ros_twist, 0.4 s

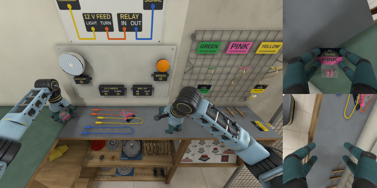R 480 -123 88, 36 10 -93, 88 30 37, 66, tips 19 -41 131, 19 41 131, -19 41 131, -19 -41 131. L 573 442 14, 0 0 -100, -82 57 0, 44, tips 19 30 131, 19 -30 131, -19 -30 131, -19 30 131. Base. Head 0 37. Camera 140 0 516, 80 0 -61, 0 -100 0

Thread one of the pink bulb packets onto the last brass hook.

right_twist: {linear: {x: 0.001, y: 0.000, z: -0.001}, angular: {x: 0.00, y: 0.00, z: 0.00}}
right_gripper: {position: 0.066}
right_thumb: {thumb_x: 0.000, thumb_y: 0.000, thumb_z: 0.000}
right_index: {index_x: 0.000, index_y: 0.000, index_z: 0.000}
right_middle: {middle_x: 0.000, middle_y: 0.000, middle_z: 0.000}
right_ring: {ring_x: 0.000, ring_y: 0.000, ring_z: 0.000}
left_twist: {linear: {x: -0.009, y: 0.000, z: 0.044}, angular: {x: 0.00, y: -0.26, z: 0.00}}
left_gripper: {position: 0.029}
left_thumb: {thumb_x: 0.000, thumb_y: 0.000, thumb_z: 0.000}
left_index: {index_x: 0.000, index_y: 0.000, index_z: 0.000}
left_middle: {middle_x: 0.000, middle_y: 0.000, middle_z: 0.000}
left_ring: {ring_x: 0.000, ring_y: 0.000, ring_z: 0.000}
cmd_vel: {linear: {x: 0.000, y: 0.000}, angular: {z: 0.000}}
head: {pan: 0.00, tilt: 0.00}
